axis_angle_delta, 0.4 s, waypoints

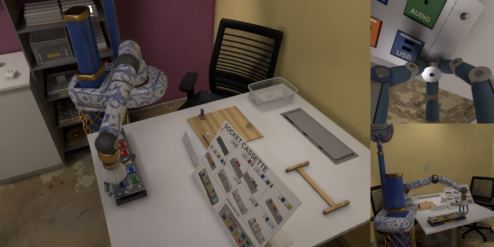R 144 -618 68, 0 -1 -100, 44 -90 0, 21, tips 0 -18 146, 16 9 146, -16 9 146. Base. Camera 489 -1253 962, -10 76 -64, 99 11 -2

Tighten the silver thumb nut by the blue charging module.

position: 0.0 0.2 0.1; rotation: 0.00 -0.01 -1.00 51.5; gripper: 0.6; thumb: 0.0 0.9 -0.4; index: -1.2 -0.7 -0.7; middle: 1.2 -0.9 -0.7
base: 0.0 0.0 0.0
